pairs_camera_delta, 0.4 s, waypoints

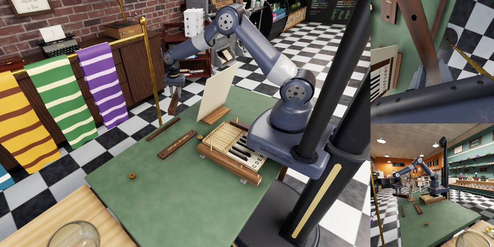R -53 -157 1111, 7 78 62, -99 -4 15, 29. Base. Camera 712, -6 -79 -61

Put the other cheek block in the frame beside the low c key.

position x=-49 y=+36 z=-83 rotation rx=-1.2 ry=-12.7 rz=-9.8 grip=-12 | base forward=+0 left=+0 turn_left=+0.0
